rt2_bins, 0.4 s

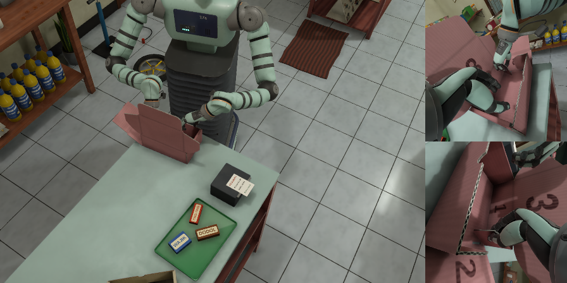R 527 -86 851, 30 -32 -90, 72 69 0, 0, tips 13 34 104, 18 43 105, 4 45 105. L 492 71 910, -11 -23 -97, -53 83 -14, 33, tips 13 -14 105, 18 -59 105, 3 -59 105. Base. Camera 1463 382 2180, -58 -13 -80, -23 97 2

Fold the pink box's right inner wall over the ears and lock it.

0 128 128 128 128 128 128 255 128 128 128 128 128 128 128 128 128 117 121 129 124 144 179 170 128 125 128 128 125 129 128 126 129 128 128 128
